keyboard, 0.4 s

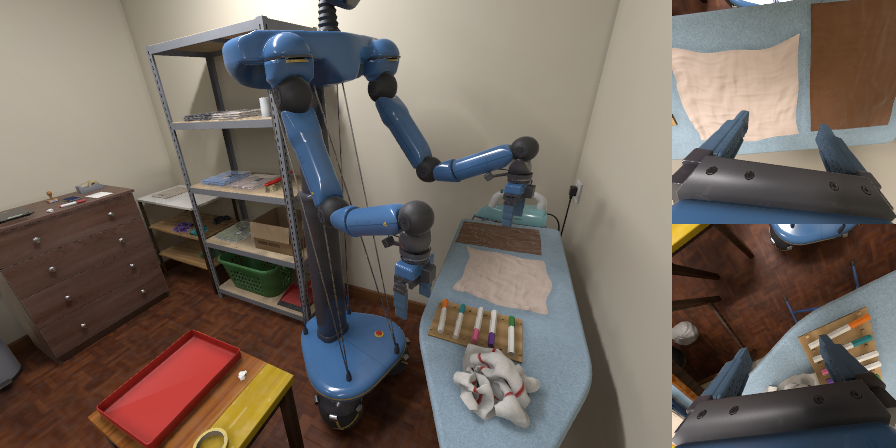R 150 486 591, 0 100 0, 71 0 70, 94. L 551 432 916, 0 100 0, 71 0 70, 94. Base. Camera 1476, -3 41 91, 100 8 0

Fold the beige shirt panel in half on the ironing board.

B 54 -14 8.9
